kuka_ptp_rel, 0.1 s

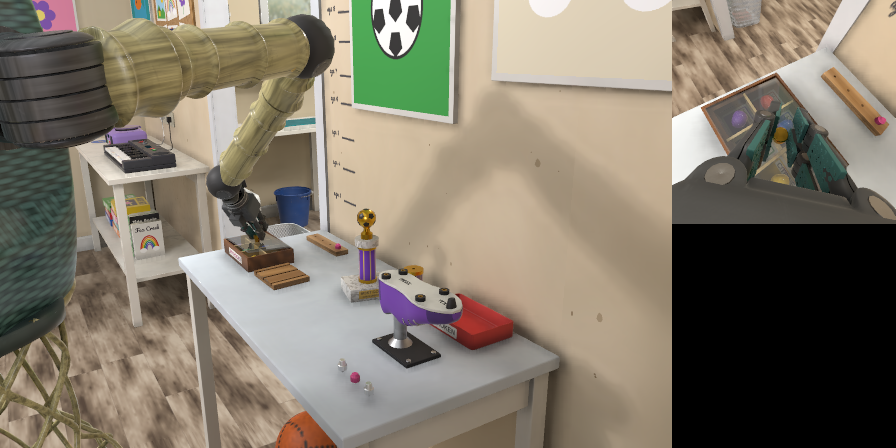R joints 97 7 46 87 42 45 109, 895 98 843, 66 10 -74, 14 -99 -1, 19. Torso joints 749. Base. Camera -407 -877 1344, 84 46 -29, 48 -88 -3

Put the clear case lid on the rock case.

PTP_REL {A1 -0.10, A2 -0.12, A3 -0.01, A4 -0.31, A5 0.10, A6 -0.12, A7 -0.13}
GRIP(0.0)
